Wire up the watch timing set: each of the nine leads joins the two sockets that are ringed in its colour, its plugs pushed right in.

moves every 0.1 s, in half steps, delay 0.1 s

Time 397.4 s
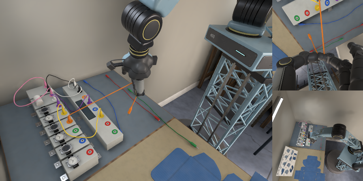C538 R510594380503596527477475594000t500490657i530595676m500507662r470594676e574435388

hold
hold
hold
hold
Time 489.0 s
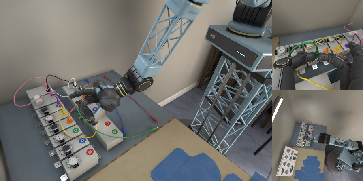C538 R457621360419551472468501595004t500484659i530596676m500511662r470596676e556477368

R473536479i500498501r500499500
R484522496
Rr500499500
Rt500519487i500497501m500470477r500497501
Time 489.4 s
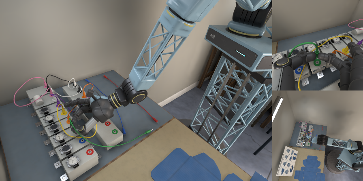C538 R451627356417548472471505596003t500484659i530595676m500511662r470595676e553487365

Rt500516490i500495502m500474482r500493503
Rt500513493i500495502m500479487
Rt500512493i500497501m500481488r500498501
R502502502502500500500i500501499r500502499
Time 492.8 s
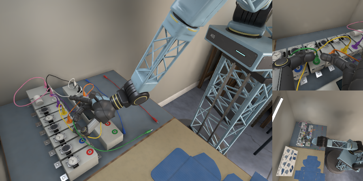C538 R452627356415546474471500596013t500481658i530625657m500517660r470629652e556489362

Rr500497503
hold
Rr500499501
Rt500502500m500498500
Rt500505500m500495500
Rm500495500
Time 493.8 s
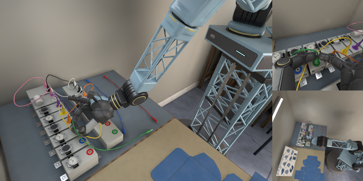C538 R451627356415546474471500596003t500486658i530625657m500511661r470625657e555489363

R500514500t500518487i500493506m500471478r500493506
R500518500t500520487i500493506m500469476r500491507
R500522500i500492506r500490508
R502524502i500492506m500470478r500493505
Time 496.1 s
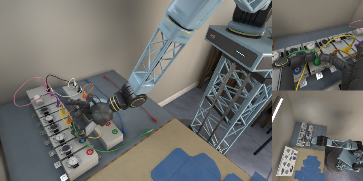C538 R451630355416547474471501596012t500481657i530616664m500516659r470619662e554491364

R528412509t500498501m500502501e532418507
R538398511t500501500m500499500r500505496e540398515
R544390515502500496500r500505496e549382523
R548394515506500490500e557378532
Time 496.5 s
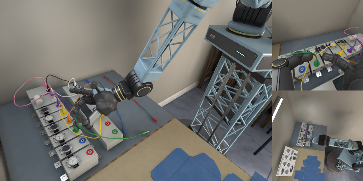C538 R456614357415546474471501596023t500476658i530624657m500522661r470621660e560475365

R554406513513498476500r500501499e575378526
R564422516519498464500r500501499e591384522
R576438516525498457500e585390536
R583460520527500455500e556400562
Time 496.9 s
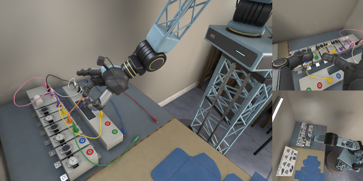C538 R467594360423560477469498595021t500477658i530624657m500521660r470623658e575451370

R585480520529498451500e530418571
R588498518529498449500
R588510514529498447500
R588516512529496447500
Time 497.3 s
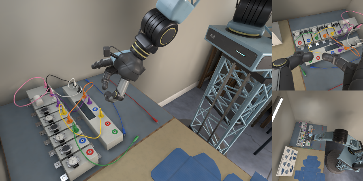C538 R485590364447584490466490594021t500477658i530624657m500521660r470623658e583434382

R582516514529496447500
R584518514529498447500
R584524512529498447500
R584530512529496447500
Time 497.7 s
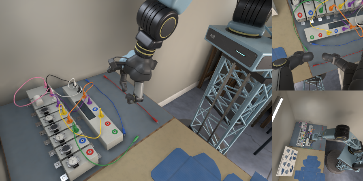C538 R504593367480598508460485590021t500477658i530624657m500521660r470623658e579432389

R580542512529496445500
R576560510529498447500
R564576508527498451500
R544584505523498457500
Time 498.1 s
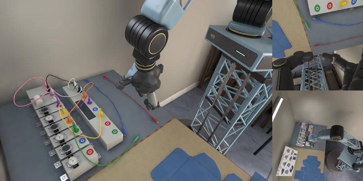C538 R521601369515595528452483586021t500477658i530624657m500521660r470623658e570442384

R528584505519500460500
R516596504515500472500
R508612502508500484500e447612473
R506614500e457600479
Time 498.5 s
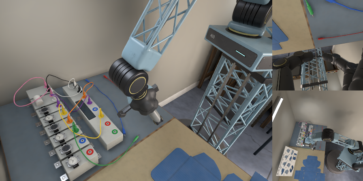C538 R529619371539583541447484583021t500477658i530624657m500521660r470623658e557465375

R502606502500500498500
R500582500
R500556500
R500526500
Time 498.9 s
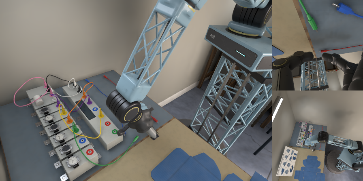C538 R530641371542580543446484583021t500477658i530624657m500521660r470623658e549484371

R500510502
hold
hold
R498478500t500499500m500501500
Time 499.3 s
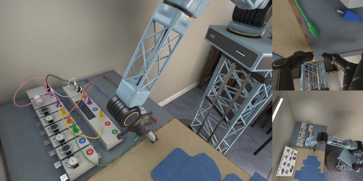C538 R529644371541581542447484583021t500477658i530624657m500521660r470623658e549487370

R494460496500500502500t500497500m500503500
R473450477498500510500
R451460459496502518500
R441494450498502518500
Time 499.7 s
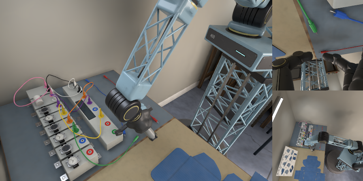C538 R526637368538583541447483583026t500475658i530624657m500524660r470623658e551482371

R447530457498502514500
R469546473
R488538490500500504500
R500522500
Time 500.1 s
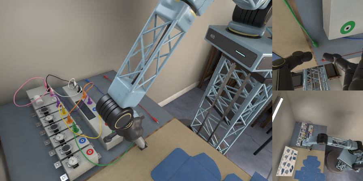C538 R516642360532586540450480584027t500474658i530624657m500524660r470623658e551486368

hold
hold
hold
hold
R498504502
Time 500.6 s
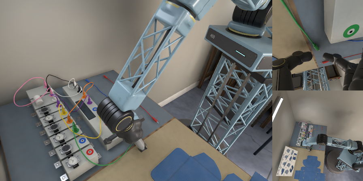C538 R516644360531586540450479584027t500474658i530624657m500524660r470623658e551489367

R498510502
R498512502498502500500
R498512502
R498512502
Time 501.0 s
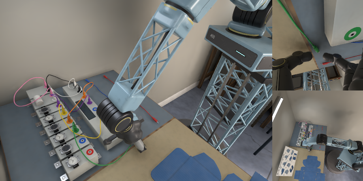C538 R516646360531587539451480585027t500474658i530624657m500524660r470623658e551490367

R500512502
R500512500
R500510500
R500510500
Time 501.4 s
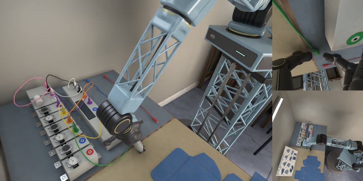C538 R516648360531587539451480585027t500474658i530624657m500524660r470623658e550492367

R500510500
R502510500
R500508502
R500498502
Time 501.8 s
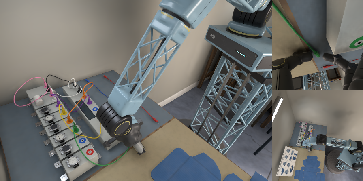C538 R516650360531587539451480585026t500475657i530624657m500524660r470623658e550493367

Rt500498501
hold
Rt500499501
hold
R500500500
Rt500504500m500496500
R500502500t500505500m500494500
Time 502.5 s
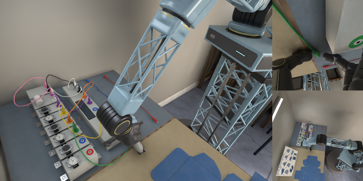C538 R516650360531587539451480585028t500473658i530624657m500524660r470623658e550493367

R500504502t500505500
Rt500504500m500494500
Rm500494499
R500504500t500503500m500494499
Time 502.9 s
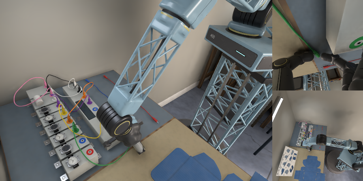C538 R516650360531587539451480585017t500478658i530624657m500518660r470623658e550493367

Rt500503500m500495500
Rt500503500m500495500
R500504502t500503500m500501500
Rt500500501
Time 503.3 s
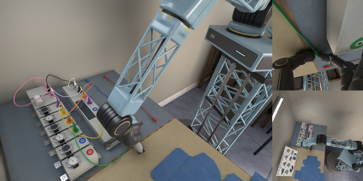C538 R516650360531587539451480585008t500481657i530624657m500512660r470623658e550494367

Rt500500499i500499501m500497498r500501499
Rt500501499i500493506m500493497r500497502
Rt500502499m500492497r500494505
Ri500492506r500494505
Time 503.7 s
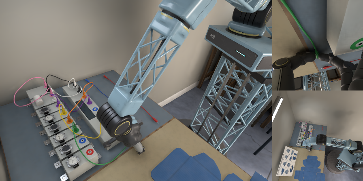C538 R516650360531587539451480585005t500483656i530623658m500511659r470622660e550494367

Rt500503499i500492506r500496503
Rt500504499i500492506m500493497r500497502
Ri500492505m500492496r500497502
Rt500505498i500492505r500498501
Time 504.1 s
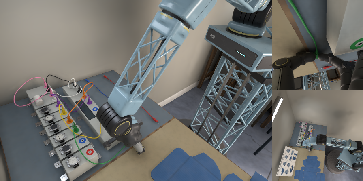C538 R516650360531587539451480585005t500482657i530613666m500511659r470612668e550494367

Ri500492505
Ri500492505r500501499
Ri500492505m500491496
hold
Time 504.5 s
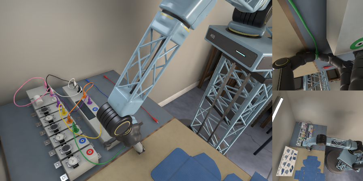C538 R516650360531587539451480585005t500483657i530604672m500511660r470604673e550494367

hold
hold
hold
hold
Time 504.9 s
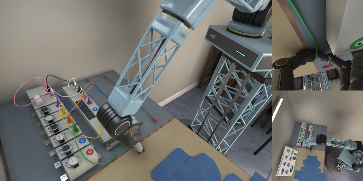C538 R516650360531587539451480585005t500482657i530601674m500510660r470604673e550494366

hold
R500496500
R500486502t500510495i500501499m500483490r500507495
R500470502t500512494i500503498m500482488r500508495
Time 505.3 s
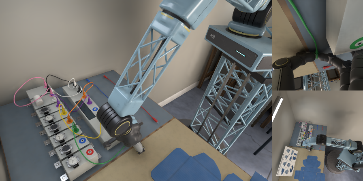C538 R516650360531587539451480585005t500482657i530600674m500510660r470603673e550494366

R500456502498500502500i500502498m500481488r500507495
R500440500492502514500t500510495i500498501m500484490r500505497e538426493
R500432502485504526500i500496502r500501499e562396490
R500430502479504537500t500511494i500495502m500482489e570382500
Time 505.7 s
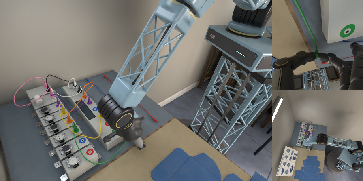C538 R516642361528589536452480585004t500483658i530601673m500510660r470607671e553484367

R498440506477504543500i500496502e570386510
R494448508477504545500i500497501e570400510
R492452508477504547500
R490454506475504547500t500513492m500479486r500504497
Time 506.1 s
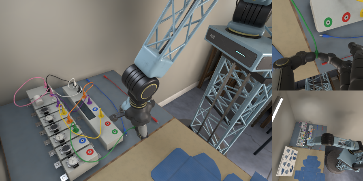C538 R514629361501598521461481590004t500483658i530596676m500510661r470604673e567461368

R488458508475504547500t500515491m500476483
R482464512475504545500t500516490m500475482
R476470511475502545500t500517489i500501500m500474481r500506496
R468476511475504547500t500518489i500503499m500473481r500507495
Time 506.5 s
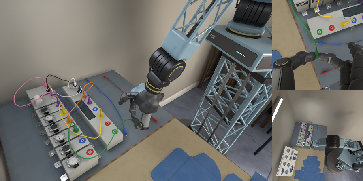C538 R511620363469595504469486594004t500483658i530595676m500510661r470602674e580449368

R464482513475504547500m500472480r500508495
R462496511475504547500t500519488i500502499m500472479e509552452
R458510511475504547500m500471478e494578442
R466530503477504547500e471602445
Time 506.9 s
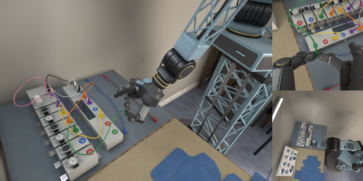C538 R503616365440579489475494597004t500483659i530598675m500510661r470607671e584452363

R474546499477504545500t500520487m500470477e445618459
R478560495479504537500m500469476e445626463
R474564487483502530500e459626463
R475554479489502520500t500521485i500498501m500468474r500499500
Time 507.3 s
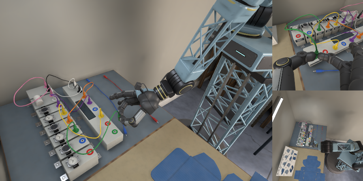C538 R496623365419555480478503597004t500483659i530598675m500510661r470610669e575473354

R477536479
R484518486i500497501m500467473r500499501
Rt500519487i500497501m500470476
R498502498t500516489i500495502m500474481r500502499
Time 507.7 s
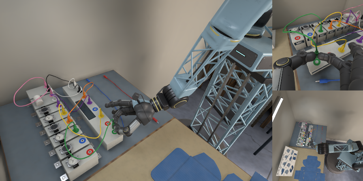C538 R491630361414547479478505598004t500483659i530596676m500510661r470604673e572487350

Rt500513492i500493503m500479486r500499500
Rt500511493i500496502m500482488r500499500
Ri500499500r500501499
R506504502504498502500i500503499r500498501
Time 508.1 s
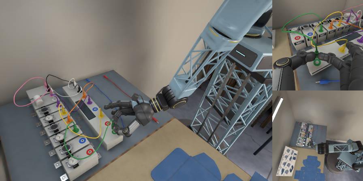C538 R491630361415547479478505597004t500483659i530590678m500510661r470604673e572487350

R514508504506498506500
R514510504
R508510502502500502500
R500510502
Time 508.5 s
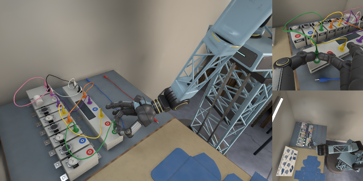C538 R493632361414546479477502597004t500483659i530593677m500510661r470602673e574490348

R500508500i500501499r500498501
R500506500
R500506502
hold
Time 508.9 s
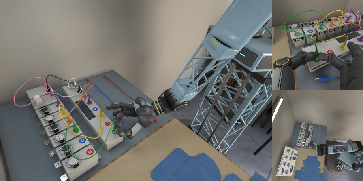C538 R493633362413546479477501597004t500483659i530594677m500510661r470601674e573491348

R500502500
Rm500481487r500499500
hold
Rt500513492m500479486r500499500
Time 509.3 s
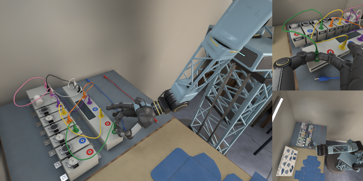C538 R493634362413546479477502597004t500483659i530594676m500510661r470600674e573492348

R500504500t500515490m500475482r500497501
R500508500t500517489m500472479r500496501
R500510500t500519487m500470476r500496501
R500510502t500521485m500467473r500498501
Rm500467472
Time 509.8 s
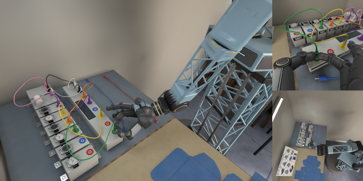C538 R493635362413546479477502597004t500483659i530594676m500510661r470595676e573493348

hold
R500504500
Re510506492
hold
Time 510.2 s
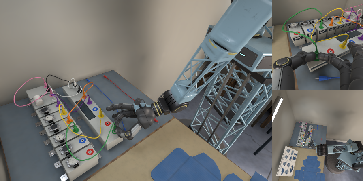C538 R493635362413545479477502597004t500483659i530594676m500510661r470595676e573493348

hold
hold
hold
Rt500520487m500469476
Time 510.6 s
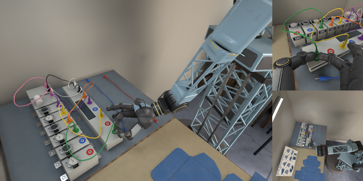C538 R493635362413545479477502597004t500483659i530594676m500510661r470595676e574494347

R500502500t500509495m500484491
Rt500499500m500499500
R500500500m500501500
R500496500t500499500
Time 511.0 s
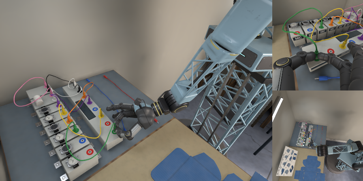C538 R493635362413546479477502597004t500483659i530594676m500510662r470595676e574493347

R500488500t500498500m500502500
R498482500t500497500i500502499m500503500r500502499
R494480500t500496500i500511494m500507500r500511494
R488486498t500498499i500517491m500505499r500517491
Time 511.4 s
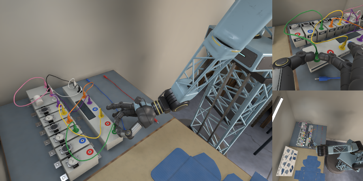C538 R493633362413546479477502597008t500481659i530595676m500512661r470596676e574491347

R486494498t500500499i500522487r500517490
R490500498t500502499i500517489m500501499r500516489
Ri500513490r500514490
Ri500508494r500510492
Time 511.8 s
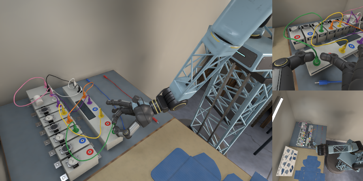C538 R491632361414546479477502597013t500480658i530618663m500517660r470616664e574490348

Ri500505496r500506495
Rt500501501i500503498m500498500r500503497
Rt500505501m500495500
Rt500505500m500495500
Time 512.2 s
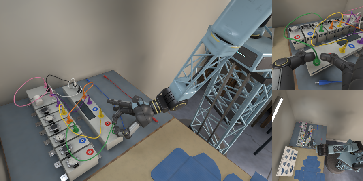C538 R491632361413546479477502597011t500481658i530624658m500516660r470624657e574490348

Rt500505500m500495500
Rt500504500m500495500
R498504502t500499499m500499499
R498508502t500508495i500498502m500486492r500497503
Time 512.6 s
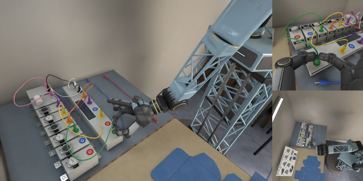C538 R491632361413546479477502597002t500486659i530625657m500512661r470624657e574490348

R500514500t500516489i500494505m500475482r500494505
R500516500t500521486i500492507m500468476r500493506
R500520500i500492506m500469477r500492506
R500524500i500492506r500492506
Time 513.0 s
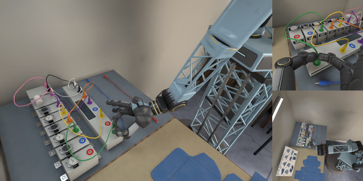C538 R491633361413545479477502597000t500487657i530619662m500509659r470619662e573491348

R500522502i500492506r500492506
R502524502t500519488i500492505r500492505
R500528502i500492505r500492505
R502530502i500493504m500470478r500492505
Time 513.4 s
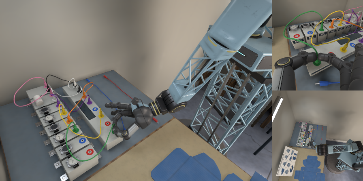C538 R490634361413545479477502597000t500487656i530609669m500510659r470609668e572492348

R502532502i500492504r500492505
Ri500493504r500492504
Ri500494503r500492504
Ri500495502r500494503
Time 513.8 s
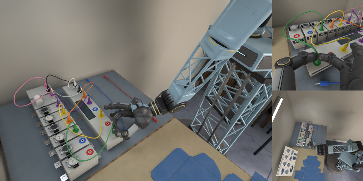C538 R490634361413545479477502597000t500487656i530600674m500510658r470600674e572492348

hold
Ri500497501r500498501
R502530502m500470479
R500520502500500500500t500512493i500507497m500479486r500507496
R500508500t500498499i500520489m500498497r500517491
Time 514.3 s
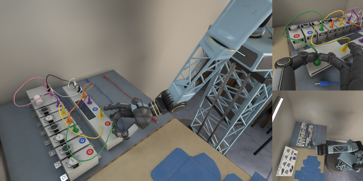C538 R490634361413545479477502597000t500487656i530596676m500510658r470595676e572492349

R500500500t500489501i500519489m500512501r500522486
R502490498t500488502i500516489m500515502r500516490
R508464500t500487503i500513490m500516503r500515489e514470500
R516438502t500494501i500510492m500507501r500510492e524442505
